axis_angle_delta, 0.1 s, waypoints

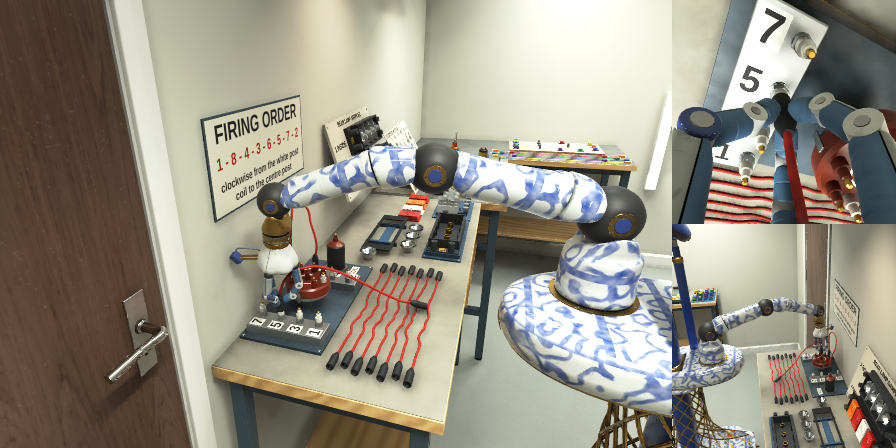R 709 108 85, 8 -8 -99, -9 -99 7, 9, tips 0 -12 145, 11 6 145, -11 9 144. Base. Camera 271 894 623, 32 -87 -37, -94 -34 -3

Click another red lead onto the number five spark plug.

position: 0.1 0.0 -1.4; rotation: 0.18 0.48 -0.86 0.7; gripper: 2.8; thumb: 0.0 2.7 -1.8; index: -3.3 -1.9 -2.9; middle: 3.3 -2.2 -2.8
base: 0.0 0.1 0.0
